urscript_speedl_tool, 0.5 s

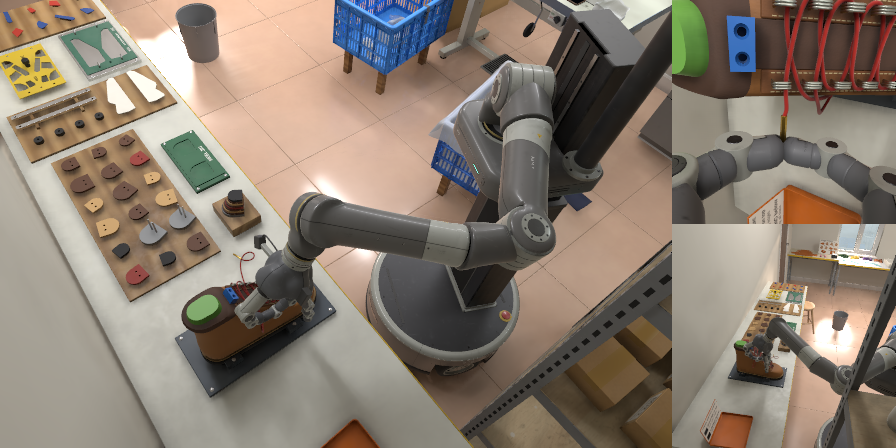R -105 928 400, -40 86 -31, 69 51 52, 0, tips 0 -11 158, 30 107 170, 0 8 160, -30 111 168. Base. Camera 1128, 4 82 57, 100 -5 0

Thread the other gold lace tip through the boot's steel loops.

speedl(in_tool([0.000, 0.000, 0.000, 0.00, 0.00, 0.00]), a=5)
rq_move(255)
set_thumb([0.000, 0.000, 0.000])
set_index([0.000, -0.003, 0.002])
set_middle([0.000, 0.000, 0.000])
set_ring([0.000, -0.003, 0.002])
set_base([0.000, 0.000, 0.000])
